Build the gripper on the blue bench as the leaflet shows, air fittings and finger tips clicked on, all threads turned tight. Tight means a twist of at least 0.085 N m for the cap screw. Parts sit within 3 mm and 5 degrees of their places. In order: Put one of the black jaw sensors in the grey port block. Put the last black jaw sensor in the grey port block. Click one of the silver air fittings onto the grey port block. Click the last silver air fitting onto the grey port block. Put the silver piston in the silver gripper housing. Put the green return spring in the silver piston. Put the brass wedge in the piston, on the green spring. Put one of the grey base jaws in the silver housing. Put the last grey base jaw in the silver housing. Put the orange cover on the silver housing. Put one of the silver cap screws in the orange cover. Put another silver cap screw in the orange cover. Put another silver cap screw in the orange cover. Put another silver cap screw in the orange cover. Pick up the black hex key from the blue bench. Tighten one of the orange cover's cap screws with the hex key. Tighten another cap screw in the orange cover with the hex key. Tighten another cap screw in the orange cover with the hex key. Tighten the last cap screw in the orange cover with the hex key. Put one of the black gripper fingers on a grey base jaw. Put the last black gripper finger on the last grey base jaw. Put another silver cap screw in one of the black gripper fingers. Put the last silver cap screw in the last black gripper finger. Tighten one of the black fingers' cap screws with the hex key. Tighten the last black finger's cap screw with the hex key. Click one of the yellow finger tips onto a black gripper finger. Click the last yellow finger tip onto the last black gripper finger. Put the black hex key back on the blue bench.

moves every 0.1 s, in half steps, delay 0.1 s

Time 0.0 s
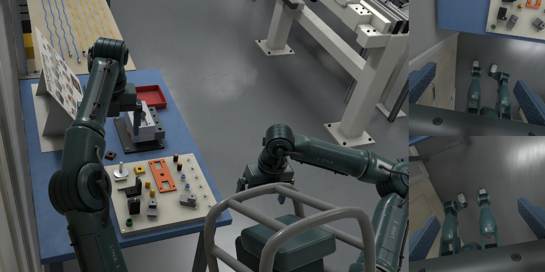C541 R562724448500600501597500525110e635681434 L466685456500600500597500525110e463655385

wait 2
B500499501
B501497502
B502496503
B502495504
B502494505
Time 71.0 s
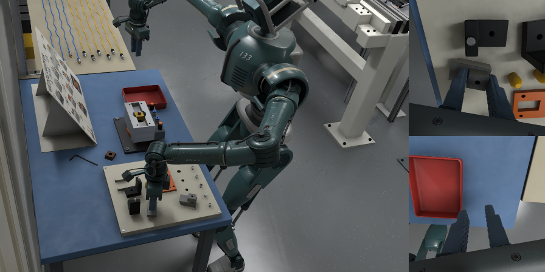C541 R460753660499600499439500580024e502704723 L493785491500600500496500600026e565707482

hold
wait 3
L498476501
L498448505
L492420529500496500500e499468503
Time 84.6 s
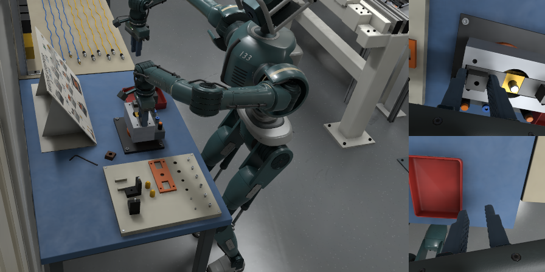C541 R460753660499600499439500580024e502704723 L477770573501600500466500594030e524697517

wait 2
L500482500
L501464497500502500500
L503456489500510500500
L512460476500524500540
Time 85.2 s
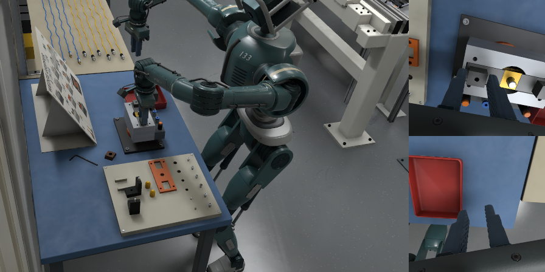C541 R460753660499600499439500580024e502704723 L477766573501600500467500594030e525695516

L526484446500556500500
L540510416500584500500e551510429
L549532398500600500500e564520420
L552540395500608500500e575528419
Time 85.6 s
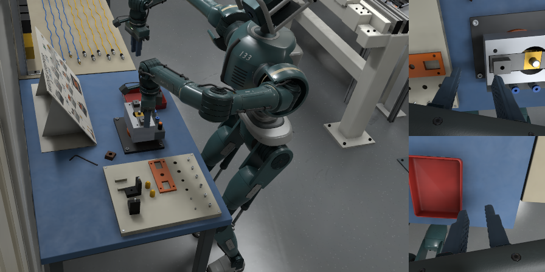C541 R460753660499600499439500580024e502704723 L483762561500600500506500600048e532694506

L552548392500612500500e582534424
L551554397500606500500e579530439
L545564412499592498500
L535570432499570498500
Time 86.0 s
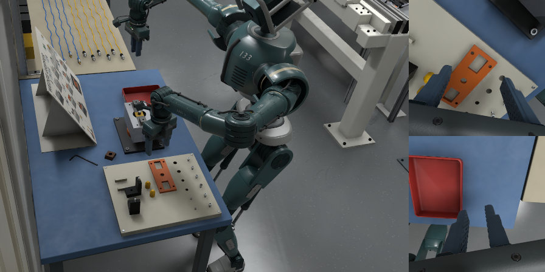C541 R460753660499600499439500580024e502704723 L494772538499600501577500564070e550701489

L518560461500540500500
L504542487498514501500
L499520498498504501500
L500506500
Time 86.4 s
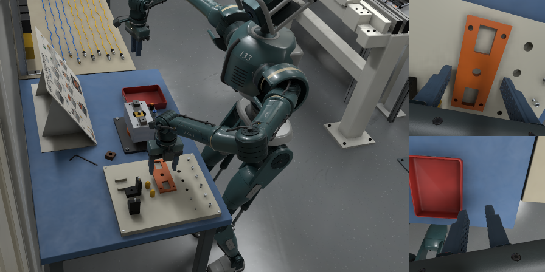C541 R460753660499600499439500580024e502704723 L499785528500600501594500534070e556707485

hold
L500500500
L500502500
L500508500
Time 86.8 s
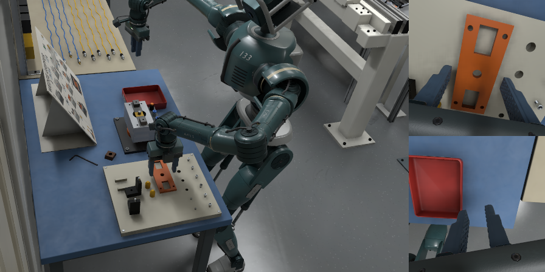C541 R460753660499600499439500580024e502704723 L499786528500600501594500534070e556707485

L500514500
L500514500499500498500
L500512500
L501510502
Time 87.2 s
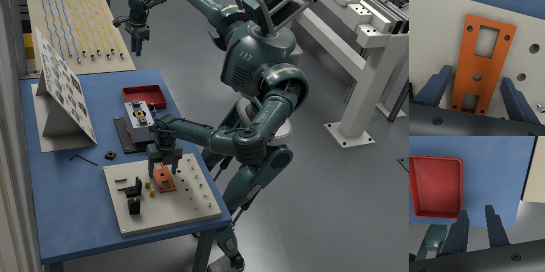C541 R460753660499600499439500580024e502704723 L499789528501600500594499534070e556709485

L501506502500500500460
L500504500500500500460
L500502500500500500460
L500500500500500500460
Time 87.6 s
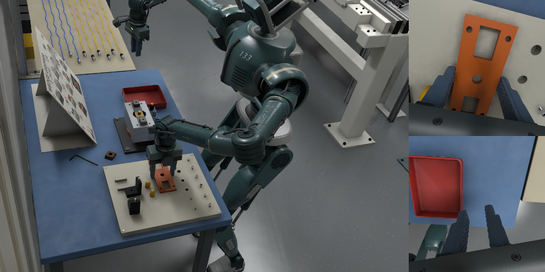C541 R460753660499600499439500580024e502704723 L499790528501600500594499534059e555709486

L500500500500500500490
L500500500500500500490
L500500500500500500490
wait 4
L500482500
L498458501
L494424510e503462501
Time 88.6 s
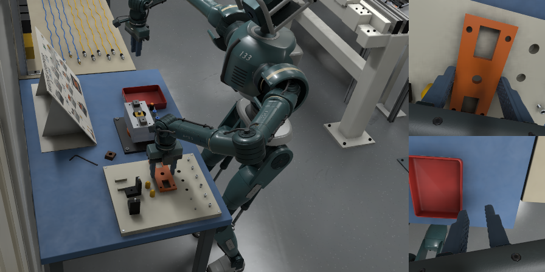C541 R460753660499600499439500580024e502704723 L499787528501600500594499534059e555709485

L489404526e491450509
L475408556
L462426583500500500500
L454446598
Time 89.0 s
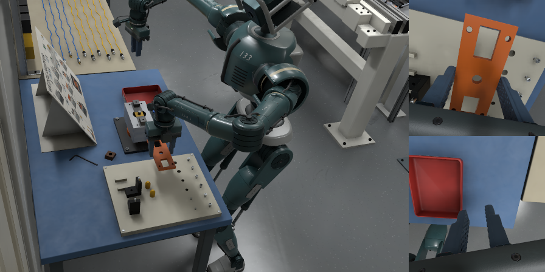C541 R460753660498600499439500580024e502704723 L495768537500600500594500534059e553700488

L451458606
L450470609e420478577
L449474612e426482583
L450480609e431490589
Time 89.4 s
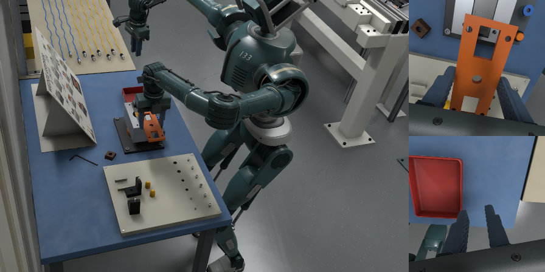C541 R460753660498600499439500580024e502704723 L484760561501600500594499534059e535695502

L451488606e439498592
L458504589e452506581
L469520566
L483528536
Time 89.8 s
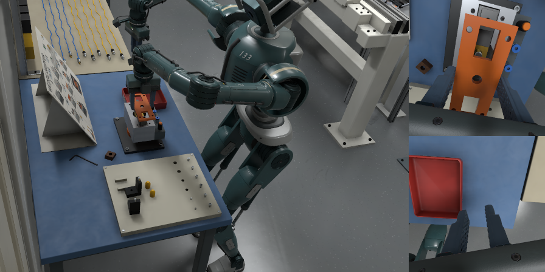C541 R459753660498600499439500580024e502704723 L475759582501600500594499534059e521694522

L495530512
L500518500
hold
hold
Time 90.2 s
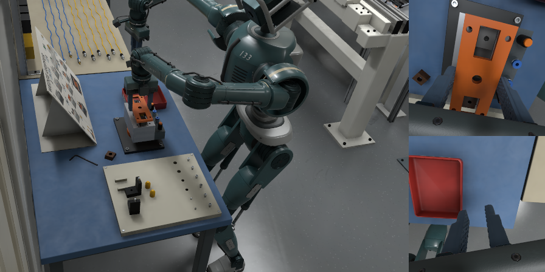C541 R460753660499600499439500580024e502704723 L473764585500600500594500534059e519698526

L497502499505500488500
L497506499507500478500
L497508499505500484500
L500506500
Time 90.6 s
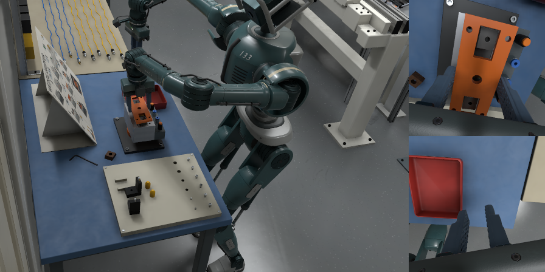C541 R460753660499600499439500580024e502704723 L473765585510599503594489534059e518700528

L505502502
L507502501499500503500
L503504501497500511500
L503506501494500519500
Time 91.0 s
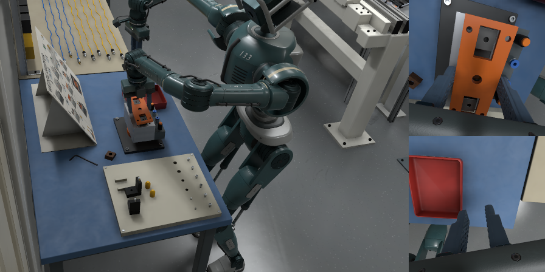C541 R460753660499600499439500580024e502704723 L473766585509600503594491534059e518701528

L503504501494500514500
hold
hold
L500508500
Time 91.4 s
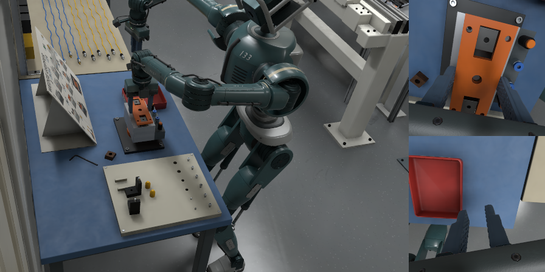C541 R459753660499600499439500580024e502704723 L473767585500600500594500534059e518699526

L497516499e499502503
L497516499
L497510499
L500504500
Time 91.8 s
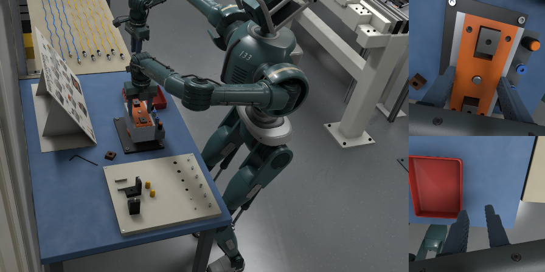C541 R460753660499600499439500580024e502704723 L473769585501600500594499534059e518700527

hold
hold
L500504500500500500510
L500504500500500500504
hold
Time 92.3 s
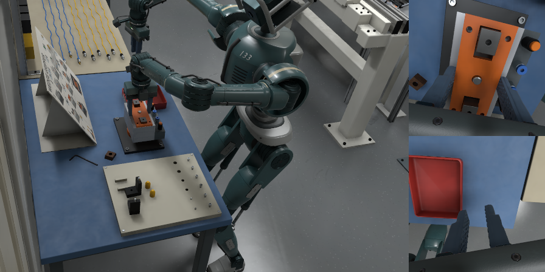C541 R460753660498600499439500580024e502704723 L473770585501600500594499534062e518700527

hold
hold
hold
L499480498
L503460496500498500500
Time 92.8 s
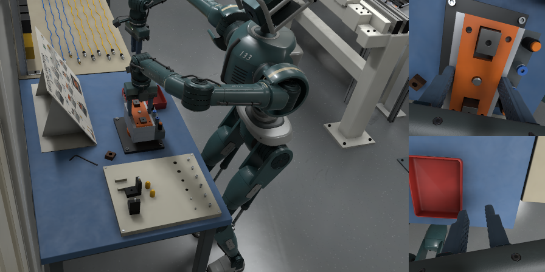C541 R460753660499600499439500580024e502704723 L473770585501600500594499534063e518700527

L517450489501486502500
L536456475500470500460
L565482451500448500460e539470437
L590514434500428500462e553480419
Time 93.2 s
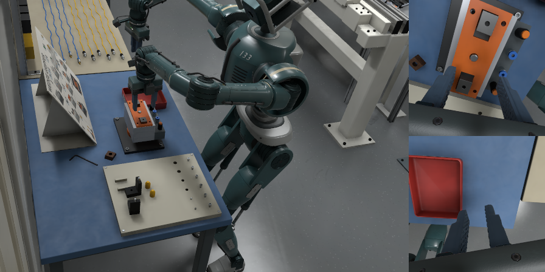C541 R460753660499600499439500580024e502704723 L479760581500600500587500549054e521695522

L603534425500418500500e562492412
L605544424502416499500e569500415
L606550425501416497500e573508420
L600554428501420497500e575516428
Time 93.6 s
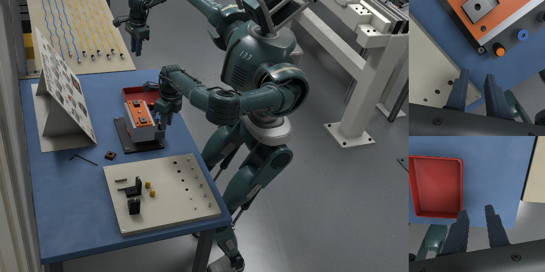C541 R460753660499600499439500580024e502704723 L501768565500600500543500590021e535692503

L590560435499428498500
L575562445499440498500
L546554467500464500500
L519542488500486500500
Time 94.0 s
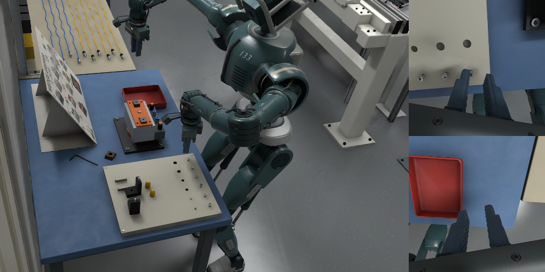C541 R460753660499600499439500580024e502704723 L519781552500600500494500600021e550698490

L504522498
L500508500
hold
hold
L502508499
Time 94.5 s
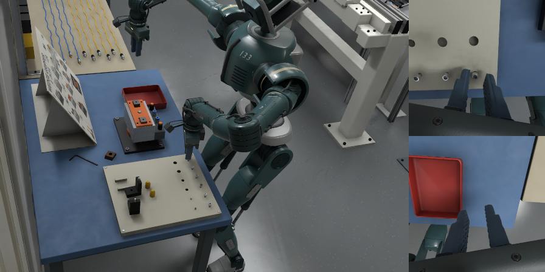C541 R460753660499600499440500580024e502704723 L520785551500600500492500600021e551701488

L504514498
L504516498
L501512497
L500510500
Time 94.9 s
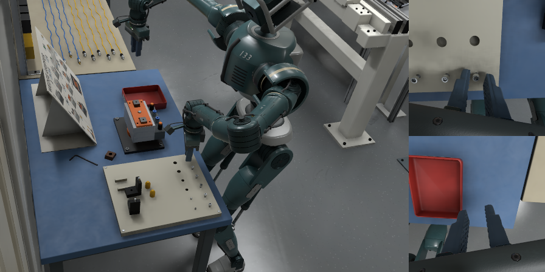C541 R460753660499600499439500580024e502704723 L521787551500600500492500600021e551702488

L500508500499500498479
hold
hold
hold
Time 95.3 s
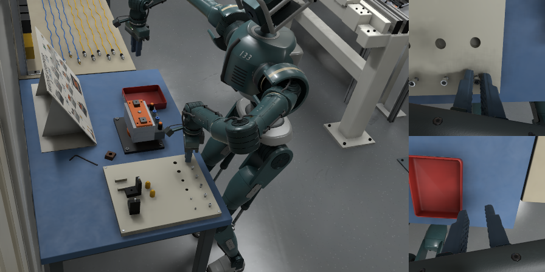C541 R460753660499600499439500580024e502704723 L521789551501600500492500600009e550703489

hold
hold
L500484500
L498464501
L494444505500498500500e507464501
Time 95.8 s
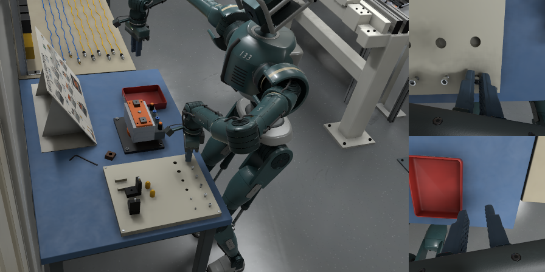C541 R460753660499600499439500580024e502704723 L521787551501600500492500600009e551703488

L484430513e498454510
L458430533500494500500
L431440554500490500500
L415452566500490500500
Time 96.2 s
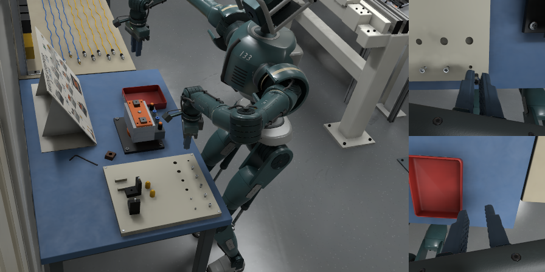C541 R460753660498600499439500580024e502704723 L516773554500600500489500599009e549694491

L409458572500490500500
L408464574500488500500e429484580
L406468575501488502500e435488583
L403472575501488502500e441496587
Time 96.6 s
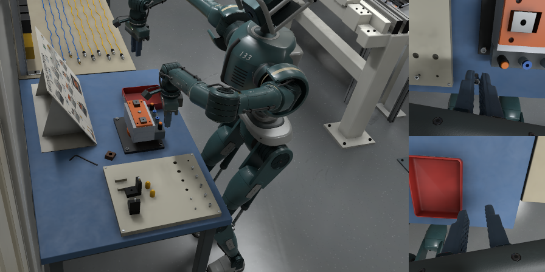C541 R460753660498600499439500580024e502704723 L497764570502600500481501598009e533690507

L403474575501488502500e444504592
L403480575501488502500e449510598
L407486573501488502500e457512603
L421500561499490503500
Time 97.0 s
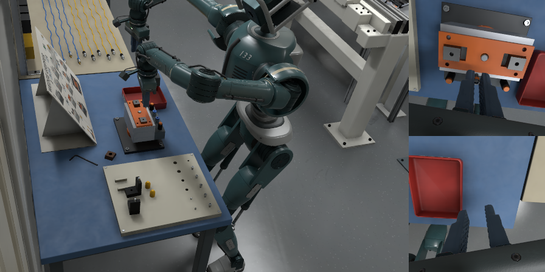C541 R460753660498600499439500580024e502704723 L476758586502600500472500596009e520691527

L438514545499492503500
L464528525
L486530507
L496520497
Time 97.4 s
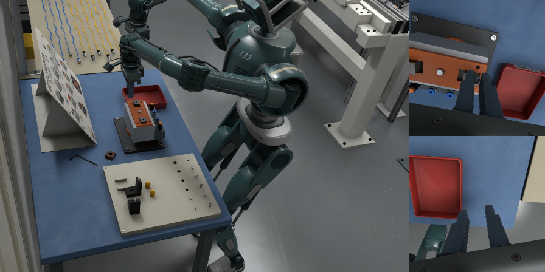C541 R460753660499600499439500580024e502704723 L462760597502600500466500594009e514696544

hold
hold
hold
L499504498
L500508500502500499500
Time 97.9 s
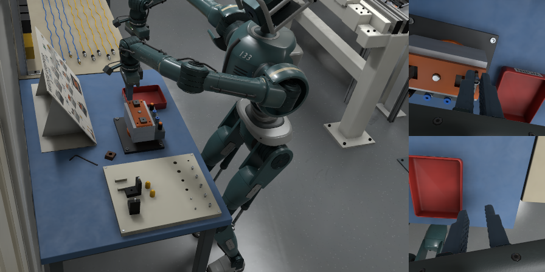C541 R460753660499600499439500580024e502704723 L462763597501600500466500594009e514697544

L500510500
L500508500
L499508498
L500508500
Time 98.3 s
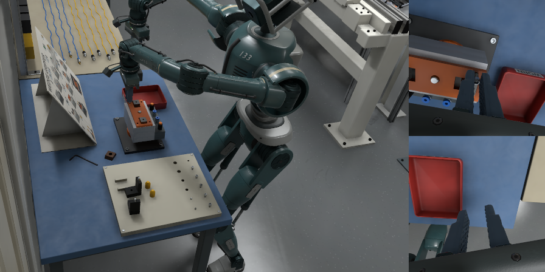C541 R460753660499600499439500580024e502704723 L462764597501600501466499594009e514698544

hold
hold
hold
L500504500
L500510500
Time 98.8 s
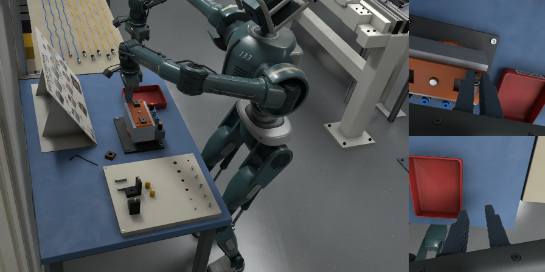C541 R460753660499600499439500580024e502704723 L462765597501600501466499594009e514699544

L500512500
L500510500
hold
L500504500
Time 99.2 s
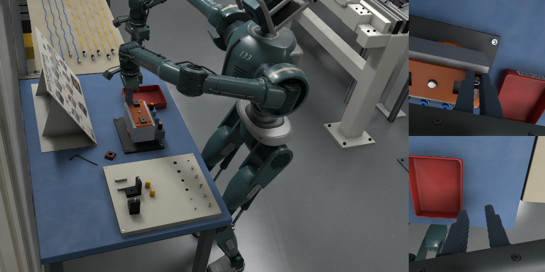C541 R460753660498600499439500580024e502704723 L462767597501600501466500594009e514700544

hold
hold
L500504500500500500510
L500504500500500500505
hold
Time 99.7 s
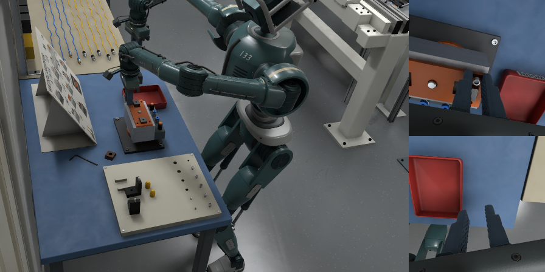C541 R460753660499600499439500580024e502704723 L462768597501600501466500594017e514700544

hold
hold
hold
L500482500
L501464497
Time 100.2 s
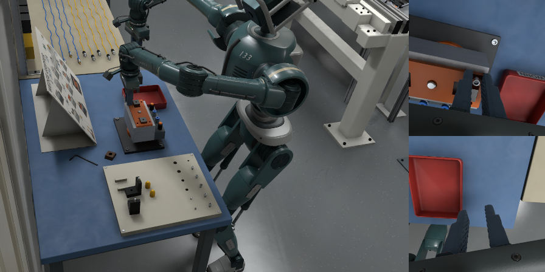C541 R460753660499600499439500580024e502704723 L462767597501600501466500594014e514700544

L513454486500498500500
L533458472500496500507e516462456
L560478446500492500500e528460423
L583500426500490500500e541472396
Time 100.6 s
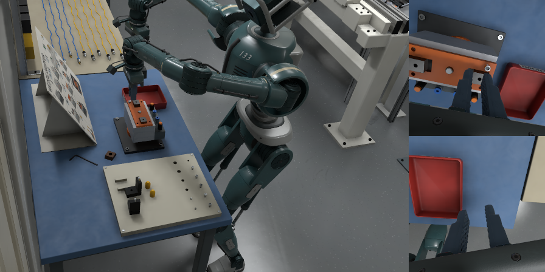C541 R460753660499600499439500580024e502704723 L467758593501600501464499593019e516694538

L596514415500488500500e551480390
L599520413499488498500e559486396
L599524413499488498500e566494401
L599528413499488498500e573500406
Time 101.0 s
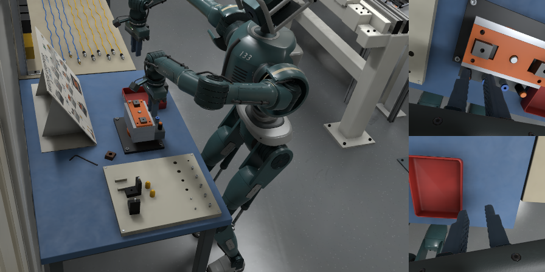C541 R460753660499600499439500580024e502704723 L488761574500600501456499590021e527689515

L599532413499488498500e578504415
L599534413499488498500e588510417
L596536417499490498500e593518423
L593544418499490498500e598530429
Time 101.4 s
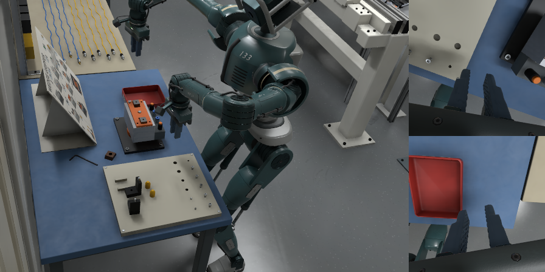C541 R460753660499600499439500580024e502704723 L510768555500600501448499586021e544690496

L577556431499490498500e586536444
L561566448499492498500e564538463
L535558471e529530483
L512542489e504518494
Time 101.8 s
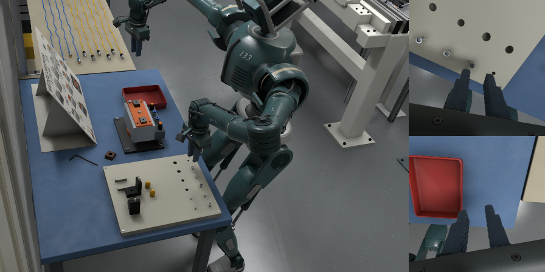C541 R460753660499600499439500580024e502704723 L525781542500600501443499582021e563697483

L501522497
hold
hold
hold
L499508498
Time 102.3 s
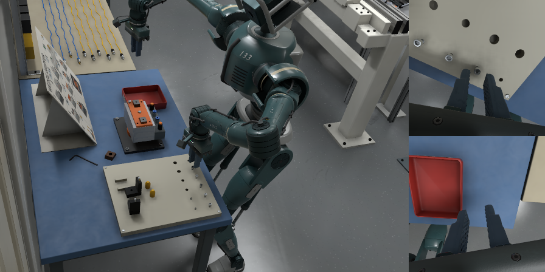C541 R460753660499600499439500580024e502704723 L526785541500600500443500582021e563700483

L499516498
L502516499
L502512499e503514496
L500510500e504520495
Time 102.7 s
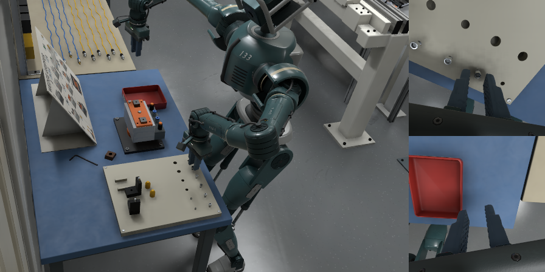C541 R460753660499600499439500580024e502704723 L526788541501600500443500582021e563701483

L500508500500500500479e504516495
Le502510499
hold
hold
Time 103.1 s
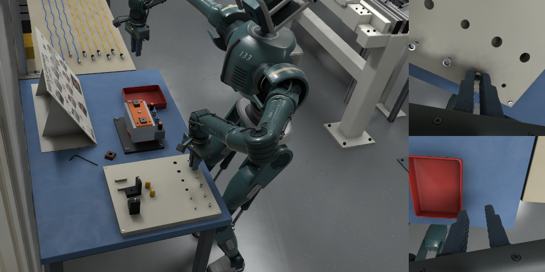C541 R460753660499600499439500580024e502704723 L526789541501600500443500582009e563705482

hold
hold
L500484500
L498464501
L491446509
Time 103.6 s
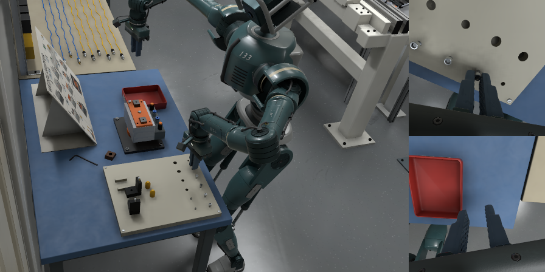C541 R460753660499600499439500580024e502704723 L526786541500600500443500582009e564704482

L481438523500502500500
L457440552500506500500e440460531
L433446575500510500500e406460553
L424454589500512500500e397468567
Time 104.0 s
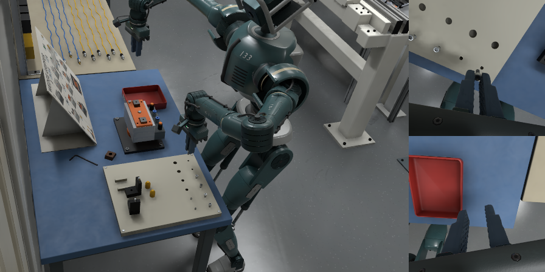C541 R460753660498600499439500580024e502704723 L519773549500600500445500584009e558697485

L422460592500512500500e403476575
L421464595501512502500e412482579
L420466593503512501500e422488585
L418468594502512499500e428492591
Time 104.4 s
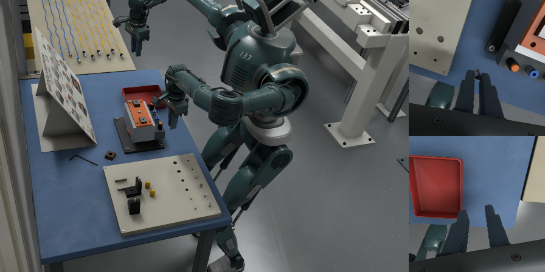C541 R460753660499600499439500580024e502704723 L502765569501600500453500589009e537691502

L419470596501512502500e435496596
L419474596501512502500e443502599
L420480593501510502500e451508602
L431496576501508502500e463514589
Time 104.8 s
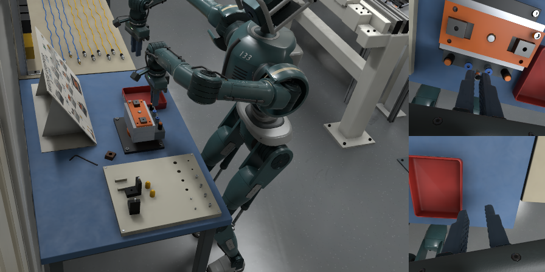C541 R460753660498600499439500580024e502704723 L484758590501600500462500592009e522690523

L447512559501508502500
L469524532
L488528511499502503500
L496520500
